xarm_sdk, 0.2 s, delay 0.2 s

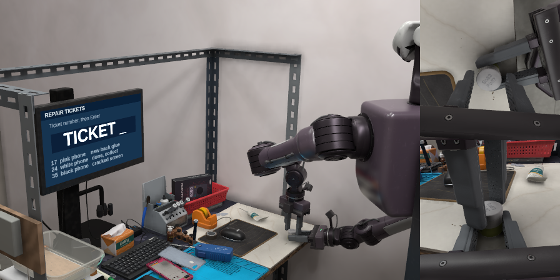R 535 161 19, 49 86 -16, 87 -50 0, 31. L 535 162 46, 0 0 -100, -85 -53 0, 42. Camera -1103 719 850, 95 -14 -26, -14 -99 2
right.set_servo_cartesian([534.8, 160.5, 19.0, 179.7, -80.8, 60.4])
right.set_gripper_position(236)
left.set_servo_cartesian([535.1, 161.5, 46.3, 179.8, 0.0, -57.8])
left.set_gripper_position(325)

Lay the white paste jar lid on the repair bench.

right.set_servo_cartesian([534.8, 160.5, 18.7, 180.2, -80.7, 59.8])
right.set_gripper_position(0)
left.set_servo_cartesian([535.9, 161.1, 46.4, 179.9, 0.0, -57.8])
left.set_gripper_position(0)
